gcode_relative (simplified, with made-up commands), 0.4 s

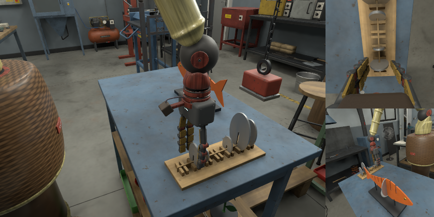R 569 -214 63, 0 1 -100, 14 -99 -1, 64. Base. Camera 375 -613 459, 23 84 -50, 96 -29 -3

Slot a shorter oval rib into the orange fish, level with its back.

G91 G1 X0.2 Y0.1 Z-0.4 A-0.2 B0.1 C0.0 S37.5
